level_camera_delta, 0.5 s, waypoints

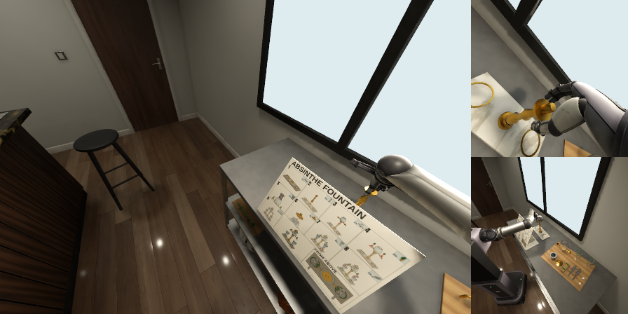R 509 480 362, -1 100 0, 88 1 48, 46, tips 13 10 105, 20 68 105, 5 68 105, -8 34 55. Base. Head 0 41. Camera 688, 0 65 76, 100 0 0

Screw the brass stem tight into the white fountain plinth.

R500500500501420499490t500505500i500495500m500496500r500500501 B500500500
